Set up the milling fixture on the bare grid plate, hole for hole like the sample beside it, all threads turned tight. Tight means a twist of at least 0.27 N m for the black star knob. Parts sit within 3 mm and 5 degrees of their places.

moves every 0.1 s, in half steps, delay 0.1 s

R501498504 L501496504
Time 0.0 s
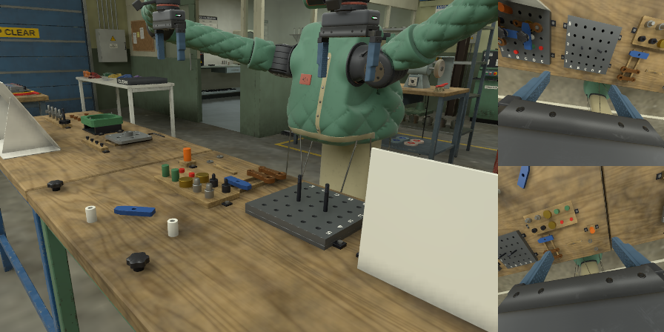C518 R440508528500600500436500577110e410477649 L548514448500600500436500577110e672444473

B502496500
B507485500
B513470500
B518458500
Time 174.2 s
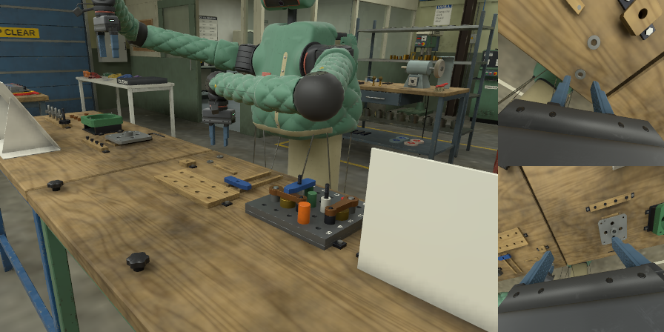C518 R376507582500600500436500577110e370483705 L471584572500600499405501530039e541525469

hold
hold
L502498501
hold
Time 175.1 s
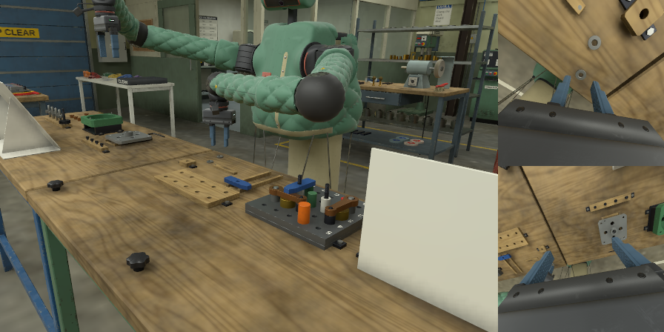C518 R375507583500600500436500577110e370483705 L472584572500600499405500530039e541525469

L502522499
L504536499
L504544499
L504538501
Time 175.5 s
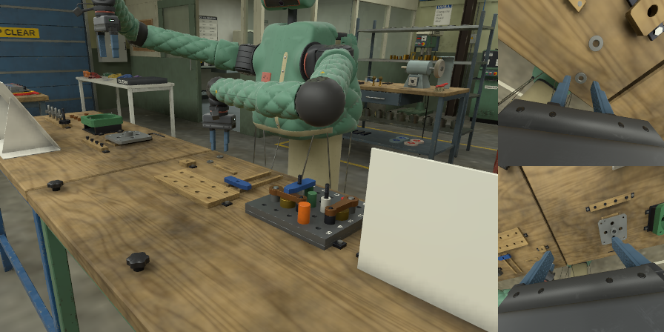C518 R375508583500600500436500577110e370483705 L472591572500600499405500530039e542529469

L504526501500500500493
L502512501
hold
hold
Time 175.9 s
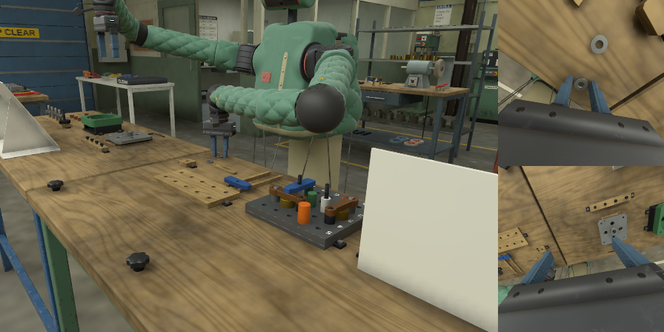C518 R375508583500600500436500577110e370483705 L472595572500600499405501530032e542532469

L504498501499500502468
hold
hold
hold
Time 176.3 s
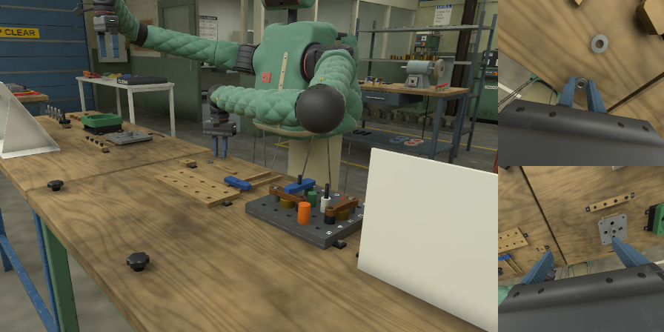C518 R375508583500600500436500577110e370483705 L472595572500600499405500530022e542532469

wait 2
L502484499
L504468493500498500500e508478494
L514448473500496500500e536464483
L527438447500492500500e569456475
L540446424500490500500e604464470
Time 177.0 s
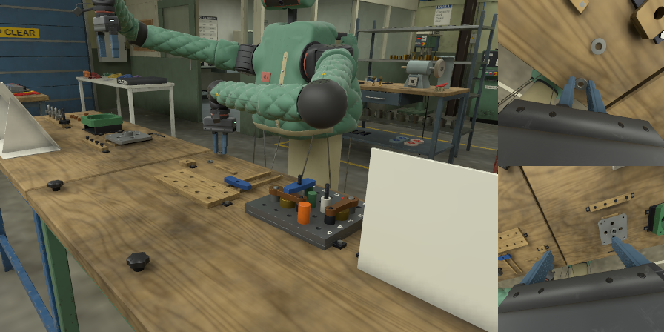C518 R375508583500600500436500577110e370483705 L473587568500600499404500528022e549525467

L546458407500488500500e623468474
L549470397500486500500e639478478
L550474394500486500500e641478487
L549480397500488500500e634484495
